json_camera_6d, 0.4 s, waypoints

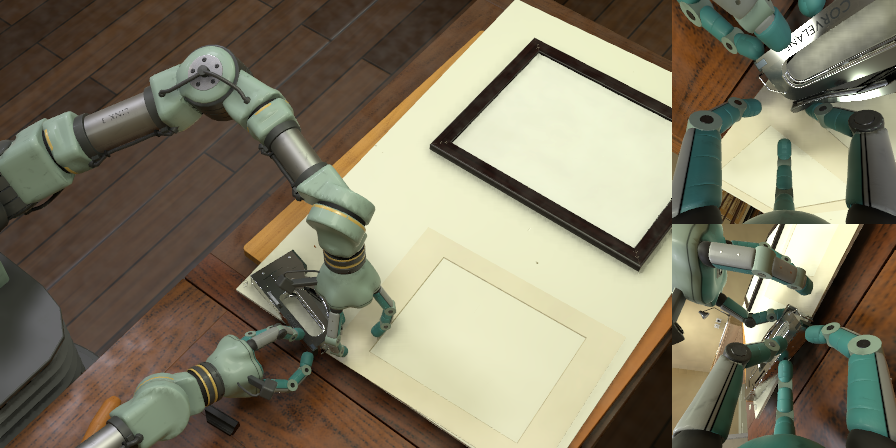R -61 171 1536, 77 -34 54, -18 69 70, 30, tips 0 -4 145, 28 18 144, -25 17 145. L 25 163 1544, 8 74 67, -55 -52 65, 55, tips 0 34 146, 31 -18 147, -31 -18 146. Camera 1394, -1 -58 -81
{"right": {"position": [-0.061, 0.171, 1.536], "rotation": [0.616, 0.633, -0.470, -0.182, 0.694, 0.696], "gripper": 0.030, "thumb": [0.000, -0.004, 0.145], "index": [0.028, 0.018, 0.144], "middle": [-0.025, 0.017, 0.145]}, "left": {"position": [0.025, 0.163, 1.544], "rotation": [-0.829, 0.419, -0.371, -0.554, -0.523, 0.647], "gripper": 0.055, "thumb": [0.000, 0.034, 0.146], "index": [0.031, -0.018, 0.147], "middle": [-0.031, -0.018, 0.146]}}

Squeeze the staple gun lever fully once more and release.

{"right": {"position": [-0.056, 0.161, 1.543], "rotation": [0.633, 0.622, -0.460, -0.162, 0.688, 0.708], "gripper": 0.028, "thumb": [0.000, -0.004, 0.144], "index": [0.027, 0.015, 0.146], "middle": [-0.027, 0.015, 0.147]}, "left": {"position": [0.031, 0.153, 1.551], "rotation": [-0.803, 0.421, -0.423, -0.594, -0.501, 0.629], "gripper": 0.053, "thumb": [0.000, 0.031, 0.146], "index": [0.031, -0.018, 0.147], "middle": [-0.031, -0.018, 0.146]}}
